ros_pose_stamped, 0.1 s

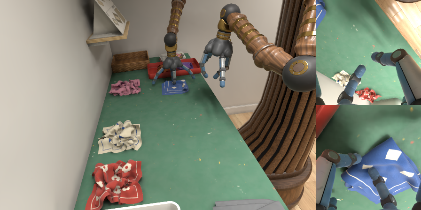R 571 -238 19, 0 3 -100, -1 100 3, 27, tips 0 -35 179, 136 0 163, 0 12 179, -137 0 163. L 421 110 199, 26 0 -97, -97 -1 -26, 26, tips 0 23 179, 146 0 157, 0 -23 179, -146 0 157. Base. Camera 706 1048 644, -1 -85 -52, -99 7 -10
right_pose: {position: {x: 0.5712, y: -0.2379, z: 0.0194}, orientation: {x: 0.007, y: -1.000, z: -0.014, w: 0.001}}
right_gripper: {position: 0.0275}
right_thumb: {thumb_x: 0.0000, thumb_y: -0.0347, thumb_z: 0.1790}
right_index: {index_x: 0.1364, index_y: 0.0002, index_z: 0.1629}
right_middle: {middle_x: 0.0003, middle_y: 0.0123, middle_z: 0.1785}
right_ring: {ring_x: -0.1368, ring_y: 0.0004, ring_z: 0.1631}
left_pose: {position: {x: 0.4215, y: 0.1101, z: 0.1986}, orientation: {x: -0.705, y: 0.696, z: -0.092, w: 0.094}}
left_gripper: {position: 0.0260}
left_thumb: {thumb_x: 0.0000, thumb_y: 0.0229, thumb_z: 0.1788}
left_index: {index_x: 0.1458, index_y: 0.0002, index_z: 0.1574}
left_middle: {middle_x: -0.0001, middle_y: -0.0226, middle_z: 0.1790}
left_ring: {ring_x: -0.1459, ring_y: -0.0001, ring_z: 0.1573}
base: {forward: 0.0000, left: 0.0000, turn_left: 0.000}

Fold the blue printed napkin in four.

right_pose: {position: {x: 0.5711, y: -0.2380, z: 0.0192}, orientation: {x: 0.007, y: -1.000, z: -0.015, w: 0.001}}
right_gripper: {position: 0.0208}
right_thumb: {thumb_x: 0.0000, thumb_y: -0.0237, thumb_z: 0.1800}
right_index: {index_x: 0.1356, index_y: 0.0002, index_z: 0.1633}
right_middle: {middle_x: 0.0004, middle_y: 0.0127, middle_z: 0.1787}
right_ring: {ring_x: -0.1363, ring_y: 0.0004, ring_z: 0.1634}
left_pose: {position: {x: 0.4211, y: 0.1098, z: 0.1987}, orientation: {x: -0.705, y: 0.696, z: -0.092, w: 0.094}}
left_gripper: {position: 0.0259}
left_thumb: {thumb_x: 0.0000, thumb_y: 0.0225, thumb_z: 0.1796}
left_index: {index_x: 0.1458, index_y: 0.0002, index_z: 0.1573}
left_middle: {middle_x: -0.0001, middle_y: -0.0231, middle_z: 0.1789}
base: {forward: 0.0000, left: 0.0001, turn_left: 0.000}
